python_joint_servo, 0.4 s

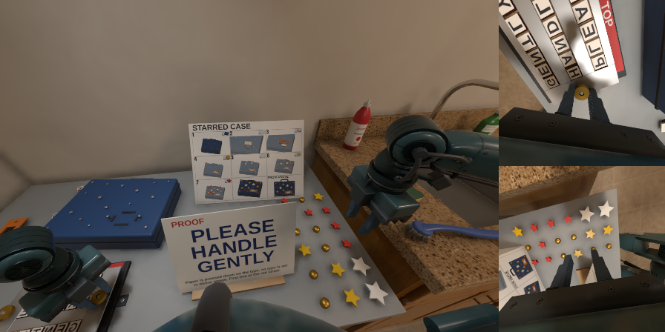R joints 93 80 -86 137 -85 94 -33, 302 -292 194, 0 0 -100, -100 1 0, 35. L joints 60 81 -83 133 70 -77 -72, 294 308 57, 0 0 -100, 81 -59 0, 25. Torso joints 397. Base. Camera 114 -14 537, 77 -12 -62, -16 -99 0
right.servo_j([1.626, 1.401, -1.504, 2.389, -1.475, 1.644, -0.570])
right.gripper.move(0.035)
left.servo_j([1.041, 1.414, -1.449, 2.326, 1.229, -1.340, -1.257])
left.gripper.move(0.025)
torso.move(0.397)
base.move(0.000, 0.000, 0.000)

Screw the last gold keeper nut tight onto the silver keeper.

right.servo_j([1.627, 1.399, -1.504, 2.387, -1.475, 1.644, -0.569])
left.servo_j([1.030, 1.419, -1.445, 2.322, 1.228, -1.319, -2.181])
left.gripper.move(0.001)
